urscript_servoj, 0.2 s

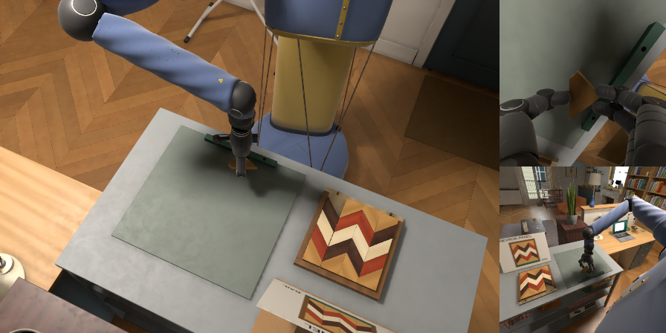R joints 95 41 -119 128 -68 -13 -18, 554 -194 67, 2 0 -100, -98 -19 -2, 36, tips 0 -31 158, 15 28 160, -15 27 160. Torso joints 815. Camera 1303 -52 1411, -48 -7 -88, -18 98 2
servoj([1.6653, 0.7186, -2.0710, 2.2306, -1.1798, -0.2257, -0.3075])
rq_move(195)
set_thumb([0.000, -0.031, 0.158])
set_index([0.015, 0.028, 0.160])
set_middle([-0.015, 0.027, 0.160])
set_torso([0.815])

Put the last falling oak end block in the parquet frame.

servoj([1.6421, 0.5954, -2.0294, 2.1829, -1.1899, -0.1996, 0.0138])
rq_move(220)
set_thumb([0.000, -0.025, 0.156])
set_index([0.015, 0.022, 0.158])
set_middle([-0.015, 0.023, 0.159])
